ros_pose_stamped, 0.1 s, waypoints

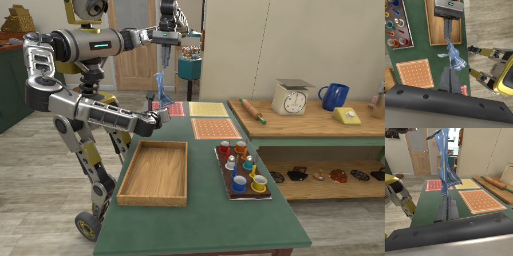R 445 -35 198, -34 93 -16, 89 37 27, 2. L 401 70 372, 3 -20 -98, -98 -18 0, 2. Base. Camera 909 -700 543, -38 80 -46, 89 45 4
right_pose: {position: {x: 0.4445, y: -0.0354, z: 0.1976}, orientation: {x: -0.347, y: -0.678, z: -0.441, w: 0.475}}
right_gripper: {position: 0.0017}
left_pose: {position: {x: 0.4006, y: 0.0695, z: 0.3720}, orientation: {x: 0.765, y: -0.636, z: 0.078, w: 0.067}}
left_gripper: {position: 0.0017}
base: {forward: 0.0000, left: 0.0000, turn_left: 0.000}

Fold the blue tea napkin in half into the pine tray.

right_pose: {position: {x: 0.4457, y: -0.0455, z: 0.1989}, orientation: {x: -0.359, y: -0.669, z: -0.445, w: 0.475}}
right_gripper: {position: 0.0000}
left_pose: {position: {x: 0.4012, y: 0.0766, z: 0.3675}, orientation: {x: 0.761, y: -0.636, z: 0.096, w: 0.086}}
left_gripper: {position: 0.0000}
base: {forward: 0.0002, left: 0.0001, turn_left: 0.000}
